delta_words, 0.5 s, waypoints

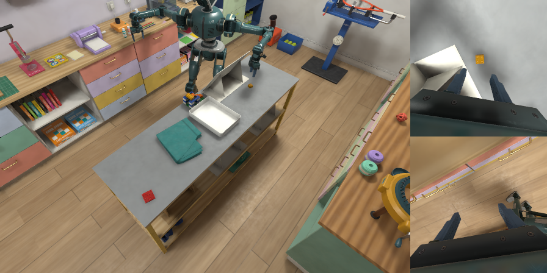R -643 1206 2119, -1 100 -1, 81 1 58, 86. L 396 1171 1544, -1 100 1, 22 1 -98, 54. Base. Camera 2114, 1 80 60, 100 -1 0

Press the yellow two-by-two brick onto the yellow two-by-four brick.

R right 0 L right 2 down 85 near 1 ccw 16 B500500500
